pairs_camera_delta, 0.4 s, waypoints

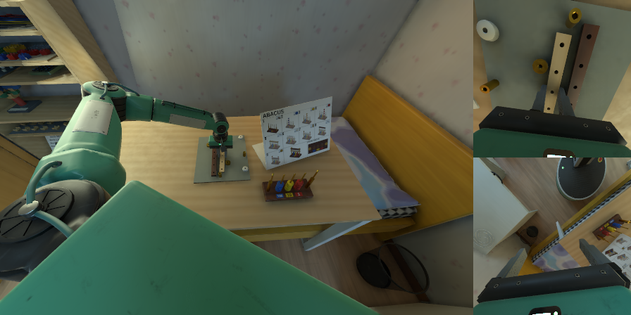R 518 107 166, 0 63 78, -89 -35 28, 110. L -75 -14 829, -1 63 78, -100 1 -2, 23. Base. Head 27 51. Camera 660, 0 -63 -78

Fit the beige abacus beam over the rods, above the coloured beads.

R: position x=+0 y=+0 z=+0 rotation rx=+0.1 ry=+0.0 rz=+0.0 | L: position x=+13 y=-24 z=-58 rotation rx=+0.1 ry=+1.9 rz=+2.2 grip=-23 | base forward=+0 left=+0 turn_left=+0.0 | head pan=-0.2 tilt=+0.0
